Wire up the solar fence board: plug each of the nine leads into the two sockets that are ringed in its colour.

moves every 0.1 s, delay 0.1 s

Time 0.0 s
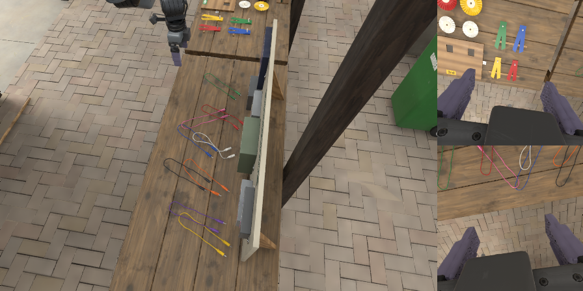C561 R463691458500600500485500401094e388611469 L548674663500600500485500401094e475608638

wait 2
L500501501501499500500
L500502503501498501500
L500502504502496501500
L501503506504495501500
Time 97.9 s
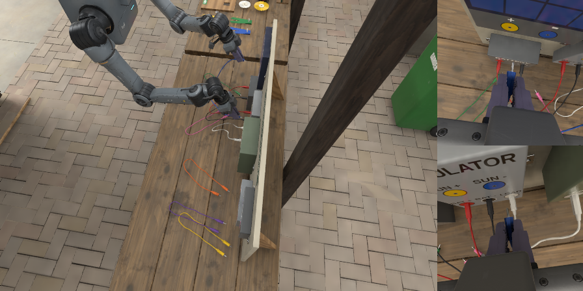C561 R525766438549587492484500401011e415746453 L528739504549587493485501401011e448734568

R516501502
R512500499
R509499499
R508499499
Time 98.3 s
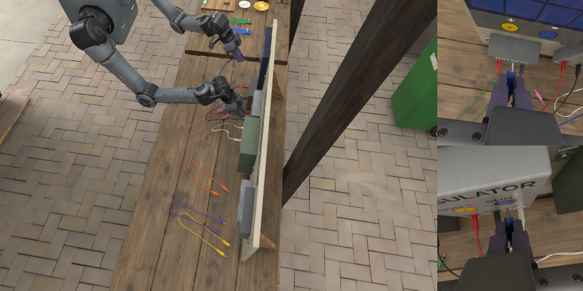C561 R531766438550587492484500401011e419743451 L528739504549587493485501401011e448734568

R508500499
R507499499
R504499499
hold
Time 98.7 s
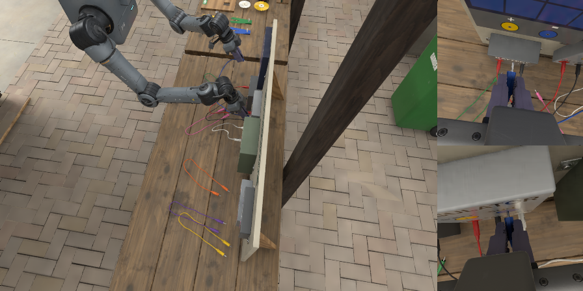C561 R533766438549587492485500401011e421742450 L528739504549587493485501401011e448734568

hold
R506498499
R511497498500500498500
R512496498500500497500 L501499500
R512494498
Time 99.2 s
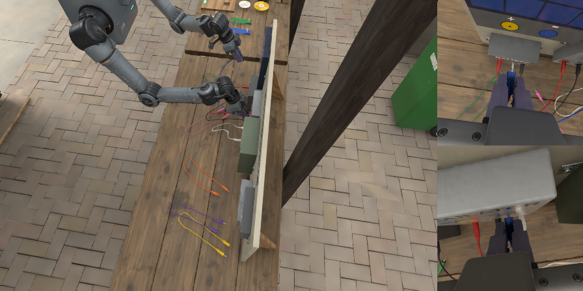C561 R535766438549587492485500401011e423741450 L527739504549587493485501401011e448734568

R513494498
R512494498500500496500
R513494498
hold
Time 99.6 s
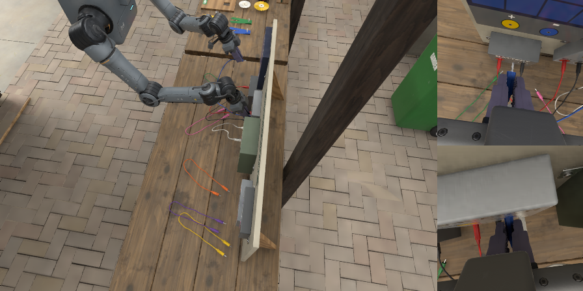C561 R535766438549587493485500401011e424740450 L527739504549587493485501401011e448734568

hold
R507496499500500497500
R503498499500500498500
R500499500500500499500
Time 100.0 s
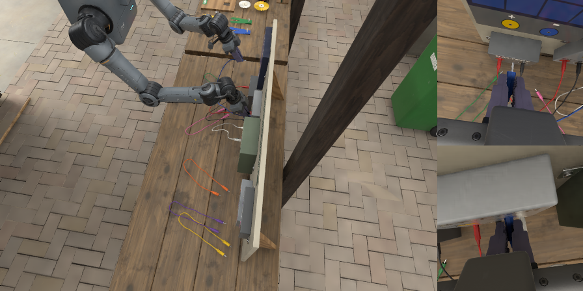C561 R535766438549587493485500401011e423741450 L528739504549587493485501401011e448734568

R499500501
R499500501
hold
hold
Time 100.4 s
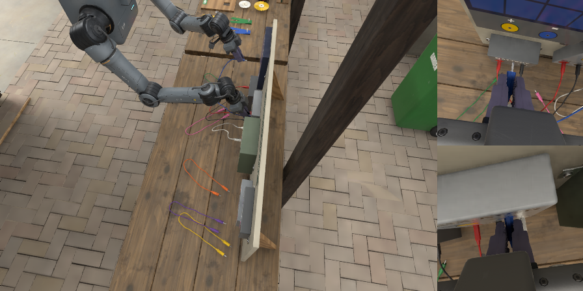C561 R535766438550586492485500401011e422741450 L528739504549587493485501401011e448734568

R500500500500500500510 L501509487
L504518473
R500500500 L509522466499500500500
R499498500 L515520467
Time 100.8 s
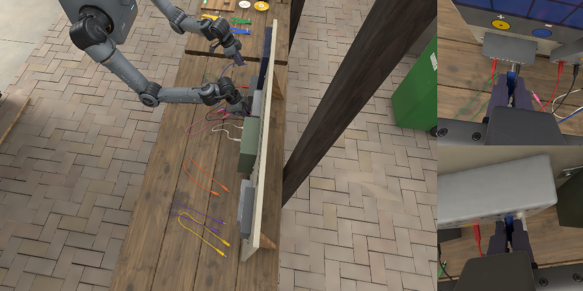C561 R535766438550586492485500401019e422741450 L529744496549587493485501401011e449731562

R492490501 L518512477
R483482502 L518504489
R470480500 L516501496
R461483496 L515500498
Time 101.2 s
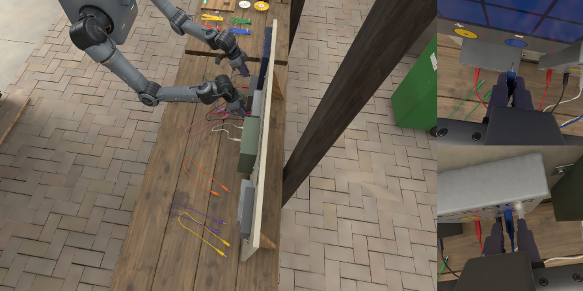C561 R528759438550586493485500401021e419744455 L538748488549587492485500401011e452725556

R463488494 L511500498
R472492495 L509498499
R485496497 L508499499
L508499499
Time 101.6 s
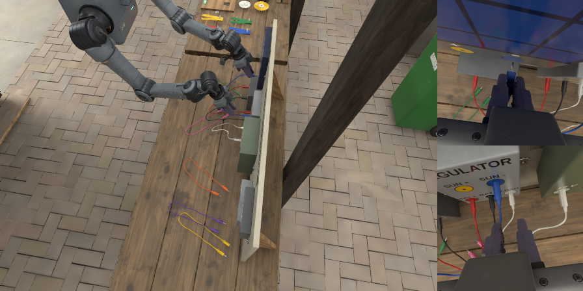C561 R515755436550586493485500401021e414748464 L542748487549587492485500401011e453722554

L505499499
hold
hold
hold
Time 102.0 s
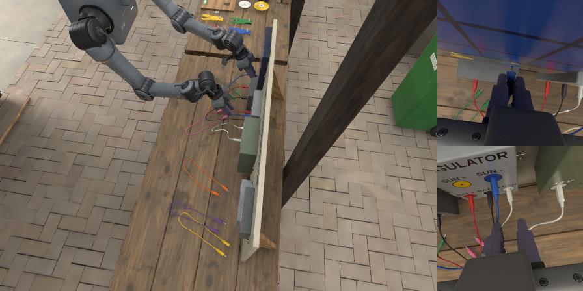C561 R515755436550586492485500401021e414748464 L543748487549587492485500401011e454721553

L506498499500500499500
L510496498500500498500
L511495498499500497500
L512494498
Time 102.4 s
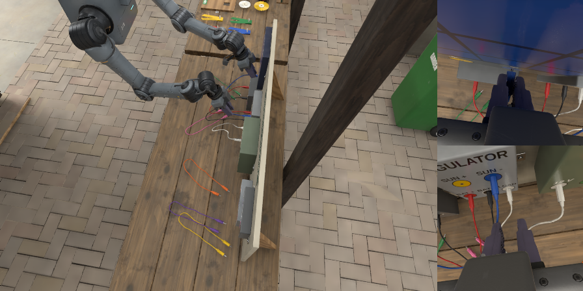C561 R515756436550587493485500401021e414748464 L545748487549587492485500401012e455719552

L512495498499500497500
L512494498
R503498499500500500500
L512494498
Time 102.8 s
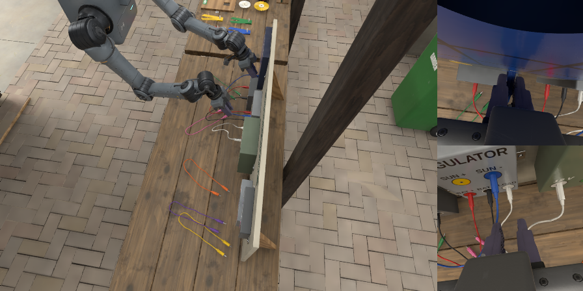C561 R514756436549587493485500401021e414748464 L545748487549587493485501401011e455718551

hold
hold
L507496498499500497500
L503499499499500498500
L500499500
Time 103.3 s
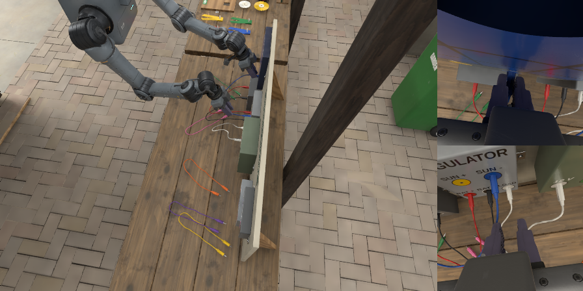C561 R515755436549587493485500401021e414748464 L545748487549587493485500401011e455719552

L499500500
L498500500500500500500
hold
hold
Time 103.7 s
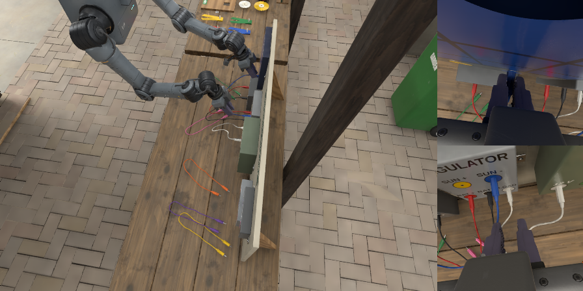C561 R515755436550587493485500401021e414747464 L545748487550586492485500401011e454720552

hold
L499500500500500501510
L500500500
hold
L498498500
L491490501
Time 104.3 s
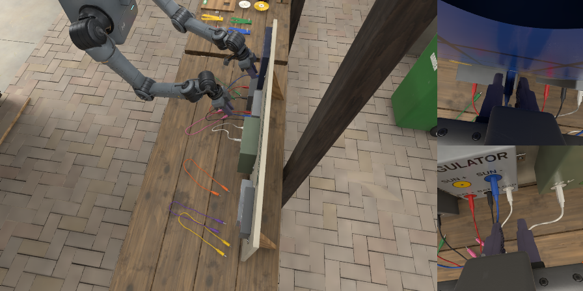C561 R515755436549587493485500401021e414748464 L545748486549587492485500401021e454720552

L481484504
L468490509500502500500
L458502515501503501500
L456513521502505502500
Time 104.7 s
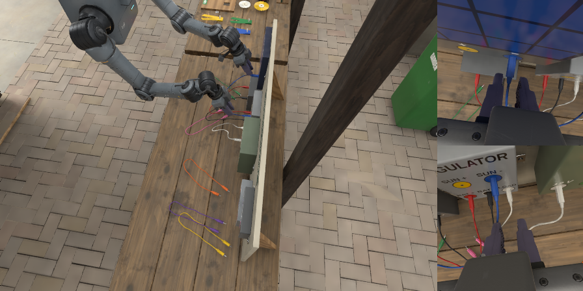C561 R515755436549587493485500401021e414747464 L532744490549587491482500402021e450729559

L459519524501507503500
L463524528501508503500
L467527530502509503500
L473530532503510504500
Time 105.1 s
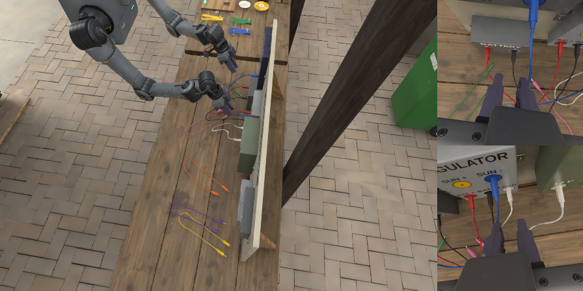C561 R515755436549587493485500401021e414747464 L517752500545588488472501404021e437743571

L478533534503512505500
L481534535502512505500
L482534535502512504500
L483534535503512504500
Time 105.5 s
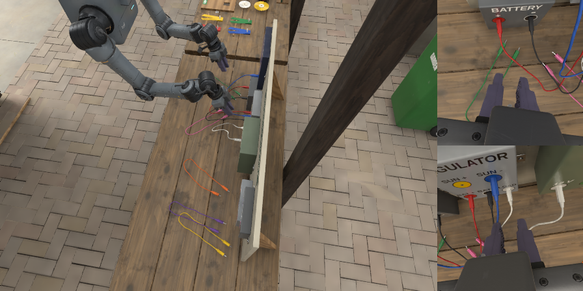C561 R515755436549587493485500401021e414747464 L507767515536592484455502411021e419752576

L484534535503512504500
L484534535503512504500
L483534534503512505500
L483534535502512504500
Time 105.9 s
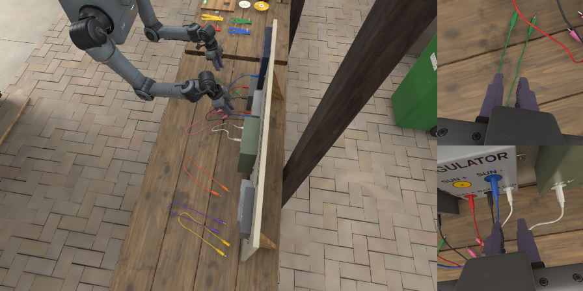C561 R515755436549587493485500401021e414747464 L500782531527594481439502421021e403755575

L483533534502512504500
L485528529503510504500
L490520522502507503500
L495511512501504501500
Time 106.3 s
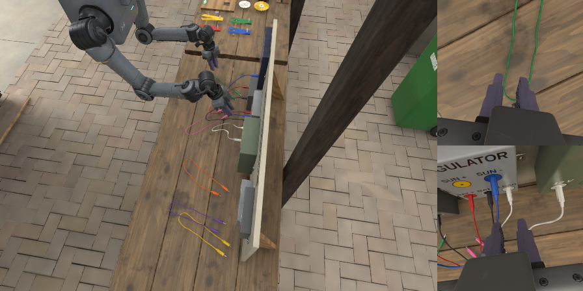C561 R515755436549587493485500401021e414747464 L492796546518596480426500433021e395755571

hold
R500500500
L501499500
hold
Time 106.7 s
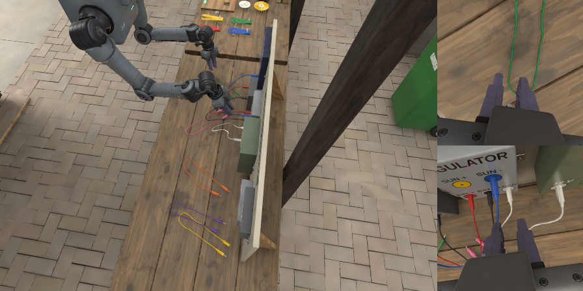C561 R515755436549587493485500401021e414748464 L492797547517597481425500434021e394755571

hold
L500515500500497500494
L500530499500495500500
L499532500
L499526500500498500500
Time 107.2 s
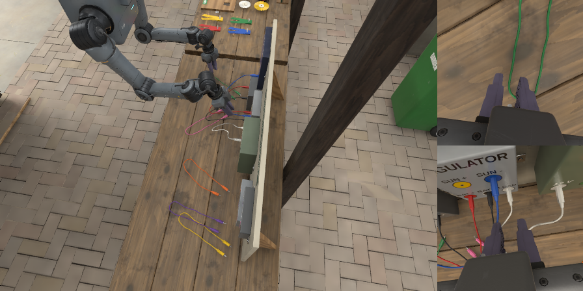C561 R515755436549587493485500401021e414748464 L492805546518597481428500431015e394755576

L500517500
L500509500
hold
L500501500
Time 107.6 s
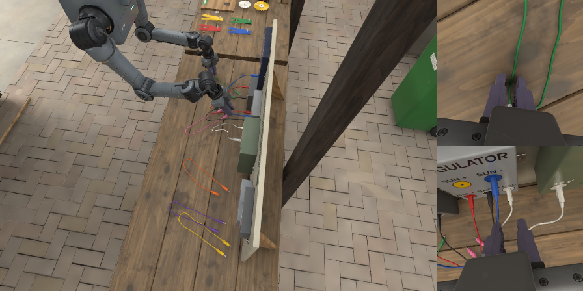C561 R515755436549587493485500401021e414747464 L492812547518597482429500430016e394755577

L500501500500500500485
hold
hold
hold
hold
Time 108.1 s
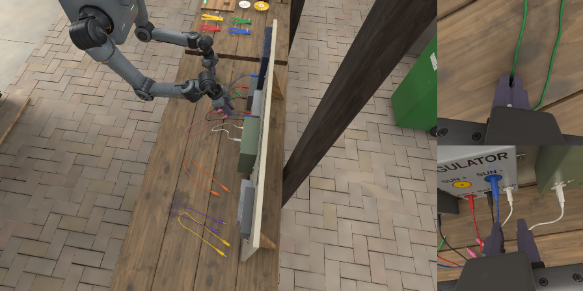C561 R515755436549587493485500401021e414747464 L492812546518597482429500430003e394755577

hold
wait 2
L493495506500499500500
L485491512500497500500
L477493516500494500500
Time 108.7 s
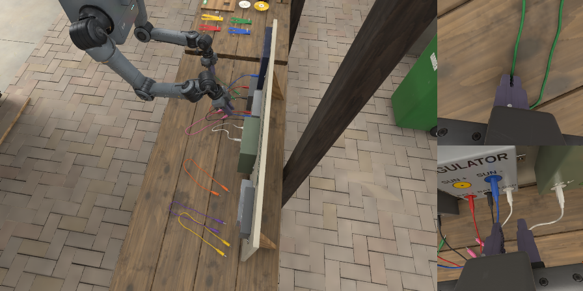C561 R515755436549587493485500401021e414748464 L487809550519597482431500427003e390755577

L473497519500491500500
L472502521500491500500
L473505521500492500500
L476505517500493500500
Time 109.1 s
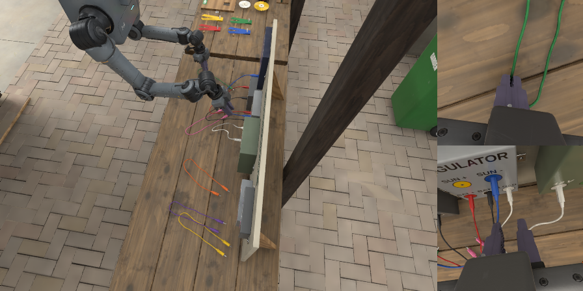C561 R515755436549587493485500401021e414747464 L476810558521597484440500420003e376754581

L482504513500494500500
L491503507
L498501502
hold
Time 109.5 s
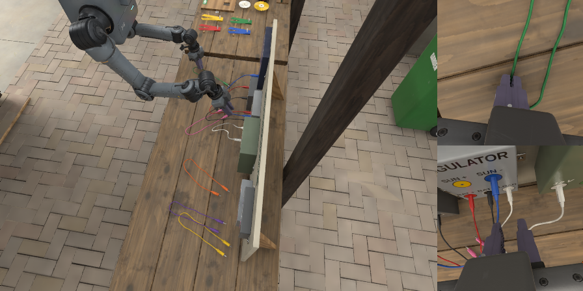C561 R515755436549587493485500401021e414747464 L472811561522597486445500417003e370752582

hold
hold
L500500500500500500518
hold
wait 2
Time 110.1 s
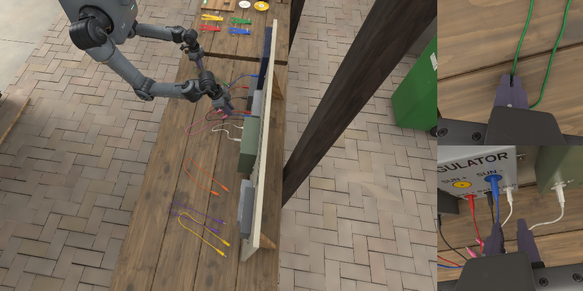C561 R515755436549587493485500401021e414748464 L472811561522597486445500417003e370752582

hold
hold
hold
hold
L500494500
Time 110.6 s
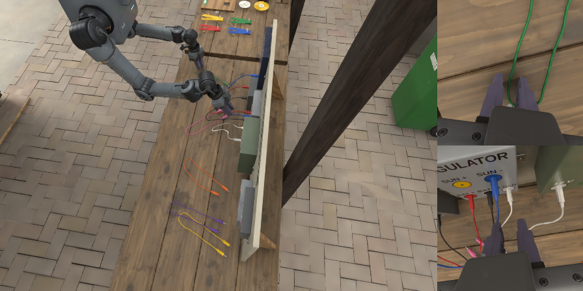C561 R515755436549587493485500401021e414748464 L472811561522597486445500417021e370752582

L500483500
L503473499
L508467499
L511468498
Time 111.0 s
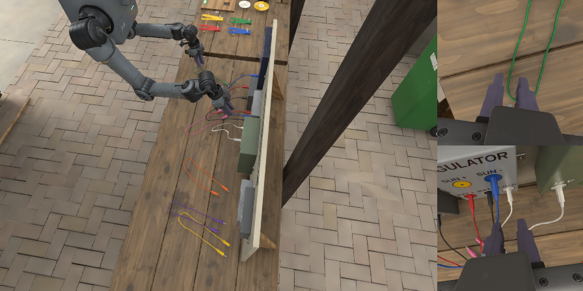C561 R515755436549587493485500401021e414748464 L473800561522597486445500417021e372753579

L511474498
L507483499
L503493499
hold
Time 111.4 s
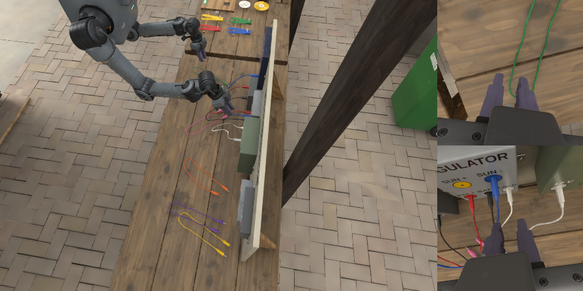C561 R515755436549587493485500401021e414748464 L476792561522597486445500417021e376753577

L500500500
hold
L502500499
L507498496500501498500
L517495491500501494500
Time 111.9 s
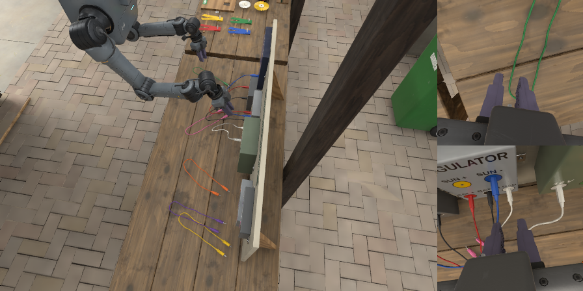C561 R515755436549587493485500401021e414748464 L478792560523596485444501417021e377754577

L529491484500502491500
L537487478499503488500
L543483470498504485500e533504522
L545483465497506484500e541503528
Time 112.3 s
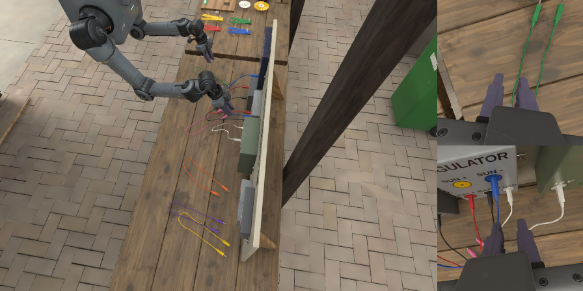C561 R515755436549587492485500401021e414747464 L493787550539591483442510419021e388756586

L544483463495507484500e546499532
L539485462494508485500e548495534
L532490466494510488500e549489537
L525498475494510492500e550483539
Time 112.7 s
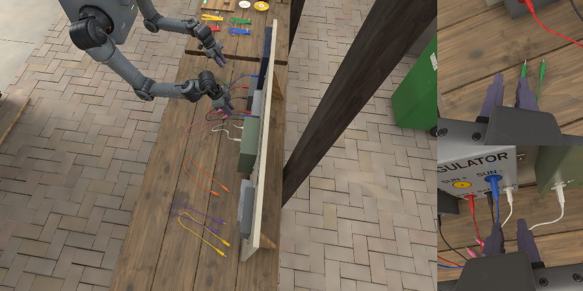C561 R515755435549587492485500401021e414748464 L512780533555578470434518427021e410753601

L520506487494509497500e548477540
L515513501496507501500e545472539
L512518516497505505500e540468539
L510520530498502508500e534466536
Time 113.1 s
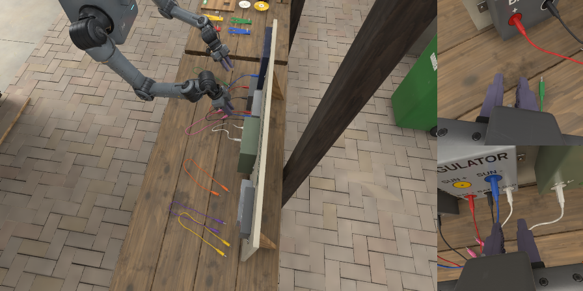C561 R515755436549587492485500401021e414747464 L519787536550577461428513432021e429741618

L509519540500499510500e528466533
L507517544501497511500e522468528
L505513544501495510500e516472523
R500500500 L504509539501495508500e511477519
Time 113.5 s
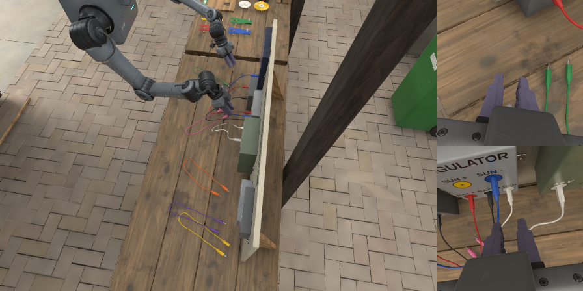C561 R515755436550587493485500401021e414747464 L521793552541584464430504429021e439728631

L503506530501496506500e508483513
L502503518501497504500e505490507
L500501507
L499501501500500501500
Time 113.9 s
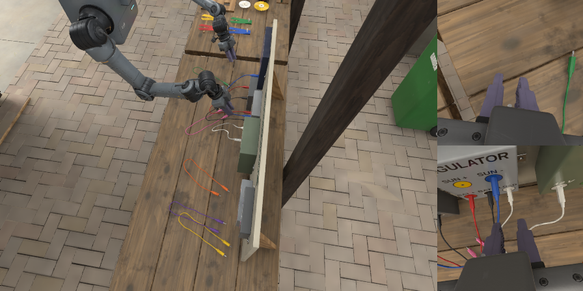C561 R515755436549587493485500401021e414748464 L522794561538586467433500425021e441723635

L500500500
hold
hold
hold
R492506513500502500500
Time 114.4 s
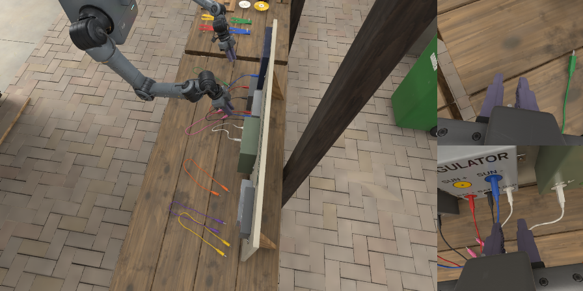C561 R515755436549587493485500401021e414748464 L522795561537587467433500426021e441723635

R484512526500505500500 L500500499
R478516534500506500500 L498500500
R477516537500507500500
R477517539500507500500
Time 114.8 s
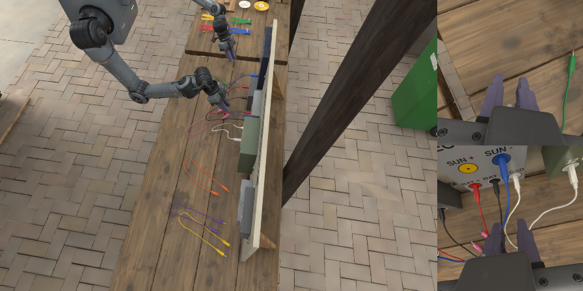C561 R508761447549587489477500403021e401752458 L522794561537587467433500426021e441723635

R477518539500507500500
R477518540500507500500
R479518540501507500500
R485519542501507500500
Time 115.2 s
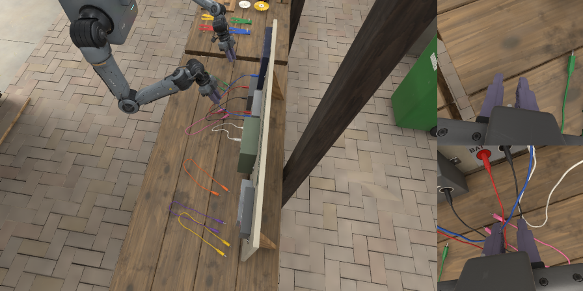C561 R497768465547586483466499406021e393752444 L522794561537587466433500426021e441723635

R492520543501508500500
R499521543500509501500
R503521543500509501500
R507521544501508500500
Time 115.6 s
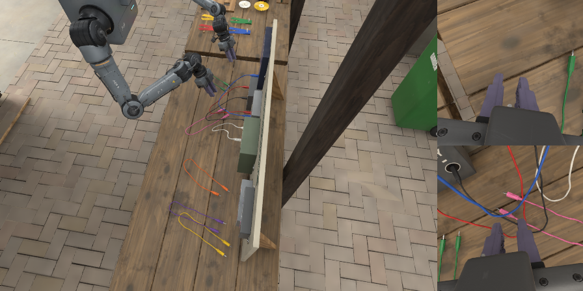C561 R495779486544587476453500412021e405747440 L522794561537587467433500426021e441723635

R509522544501508500500
R511521543500509500500
R511521543500509500500
R511521543501508500500
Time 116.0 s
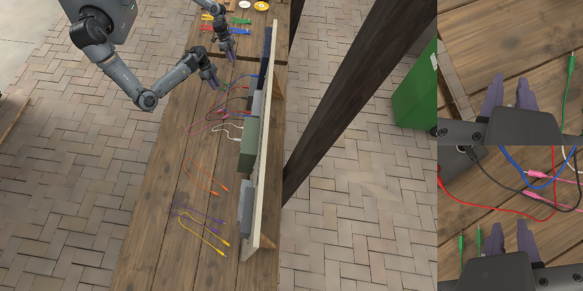C561 R499789506540586470441500419021e420743452 L522794561537587467433500426021e441723635

R510521542501508500500
R508517535500507500500
R506512526500505500500
R503507513
